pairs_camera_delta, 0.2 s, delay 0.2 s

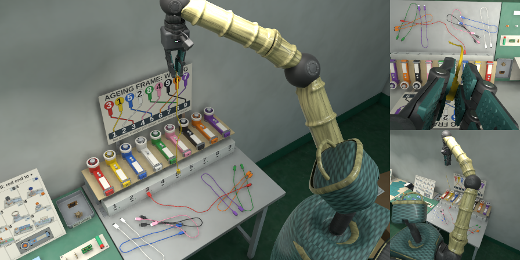R -65 -203 1163, -3 73 68, -94 21 -26, 12. Camera 1464, 2 -73 -68

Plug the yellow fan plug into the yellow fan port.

position x=-1 y=-2 z=-2 rotation rx=+0.3 ry=+0.0 rz=+0.1 grip=-11
